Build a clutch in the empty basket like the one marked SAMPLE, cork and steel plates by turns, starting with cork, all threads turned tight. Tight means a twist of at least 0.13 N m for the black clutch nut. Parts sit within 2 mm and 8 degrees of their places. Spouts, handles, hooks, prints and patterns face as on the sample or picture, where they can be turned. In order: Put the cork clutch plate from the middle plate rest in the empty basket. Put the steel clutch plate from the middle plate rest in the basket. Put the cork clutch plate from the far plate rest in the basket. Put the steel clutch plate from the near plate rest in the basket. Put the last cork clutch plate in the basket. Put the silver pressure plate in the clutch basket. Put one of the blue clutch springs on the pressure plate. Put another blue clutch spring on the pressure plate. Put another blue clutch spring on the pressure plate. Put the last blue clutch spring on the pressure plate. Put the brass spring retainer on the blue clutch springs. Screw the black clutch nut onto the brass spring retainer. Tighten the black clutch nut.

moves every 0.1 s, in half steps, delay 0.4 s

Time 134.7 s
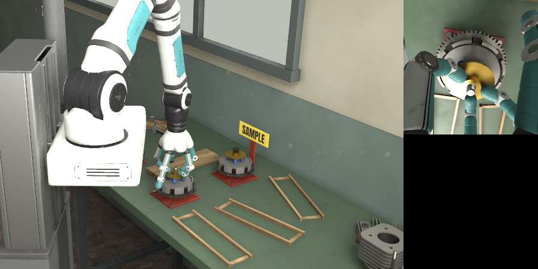C523 R487703651500600500599500486031t500476633i596469641m514519633r486518633l397467638e470546616

R500468502500498500500i506498495l494498494
R498460512500496500500l496499496
R495464536500490500500i502499498l496499496
R491474567500480500500l498499498
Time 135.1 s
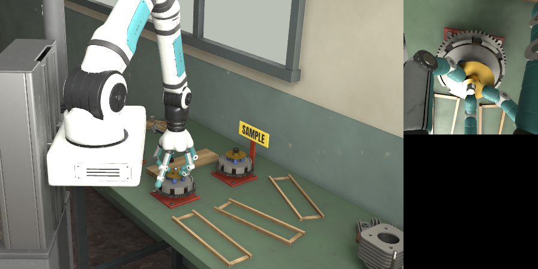C523 R487702651500600500599500486033t500475632i607465634m514520633r485520633l393465634e470545616

R488488591500472500500i501500499
R487496603500466500500i502500498
R486504607500462500500l496499496
R488510607500462500500i504499497
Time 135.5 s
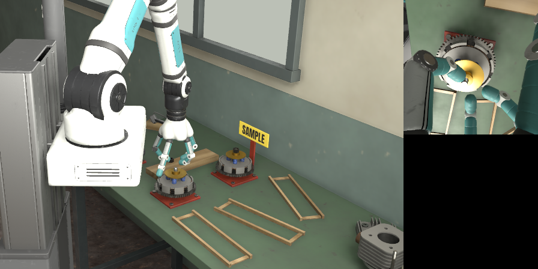C523 R486695657500600500600500492033t500475632i612464630m514520633r485520633l391465632e468541613

R489518603502464500500
R488524595502466500500i502499497l498499498
R490530581502472500500
R492534562502478500500
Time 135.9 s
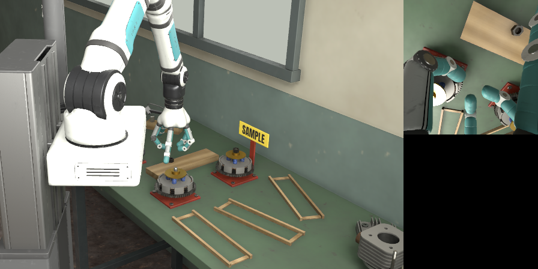C523 R483695680500600499598500519033t500475632i610465632m514520633r485520633l391465632e465548621

R495532540502484500500l496499496
R497524520502490500500i500500501
R499514506i499500501
Ri500500501
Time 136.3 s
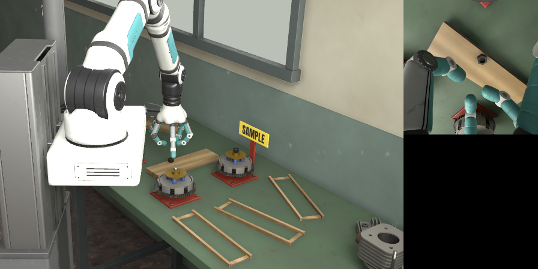C523 R481701700500600499591500541033t500475632i612464629m514520633r485520633l391465633e463562631

R500500498
hold
hold
hold
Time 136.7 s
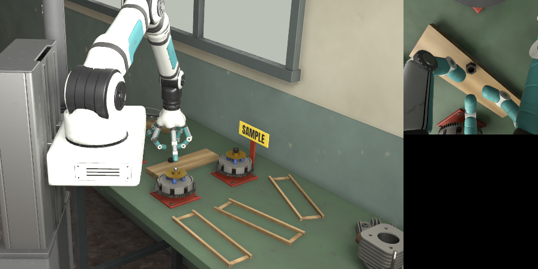C523 R481706704500600500588500547033t500475632i612464630m514520633r485520633l390465632e463569635

R498508498t500501500m499499500r501499500
R500520500m499499499r501499499l497499497
R500534500t500503498i496501503m498497498r502497498l500499500
R500542498t500501500i500501500m500499500r500499500l497499497
R498540498t500502499i499501501m499498499r501499499l498499498
R498532498i495502504r501499499l501500501
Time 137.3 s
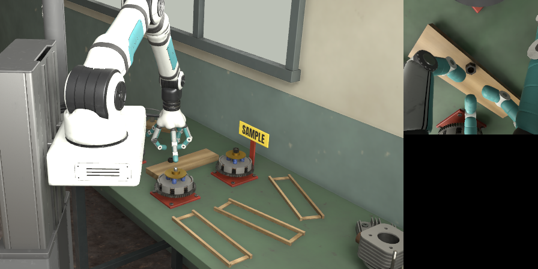C523 R481707704500600500588500547033t500476632i613463629m514520633r486520633l390465632e463570636

R499520496t500500501i502499499m500500501r500500501l496499496
R500510498l496499496
Rt500499501
hold
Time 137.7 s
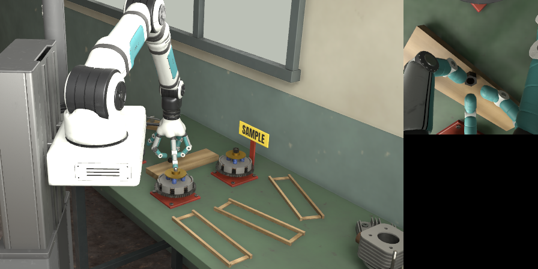C523 R481715705500600500588500547029t500478632i611464631m513518632r487518632l390464632e464576638

Rl496499496
hold
Rt500502500m499499500r501499500l497499497
Rt500505500m497496500r503496500
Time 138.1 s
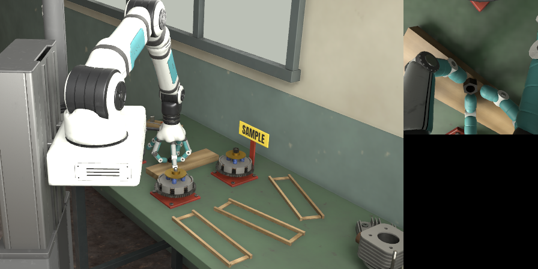C523 R481719705500600500588500547029t500478632i612464630m513518633r487518633l390464632e464579639

Rr503496500
Rt500505500m497496500r503496500
Rt500505500m497496500r503496500
Rt500505500m497496500r503496500
Rt500501499m499499499r501499499l498499498
Rt500502497i497501503m498498497r502497497l500500499
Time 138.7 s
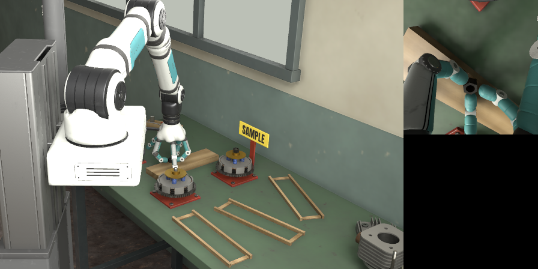C523 R481719705500600500588500547022t500481632i613464629m511515633r489515633l389464631e464579639

Rt500503496i494502505m498497496r503497496l504501503
R500486498l506502505
R499470496500496500500t500504498i494502505m498497498l505502504
R500446488500478500500i494502505r502497498l503501502
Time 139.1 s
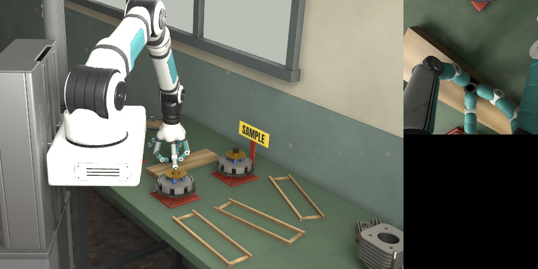C523 R481718705500600500588500547017t500484633i613464629m510514634r490513634l389464631e464579639

R501426478500456500500i494502505m497497498l502500501
R505424460500440500500i494502504
R505436444500432500500i493502504l498499499
R506448434500428500500i494502504
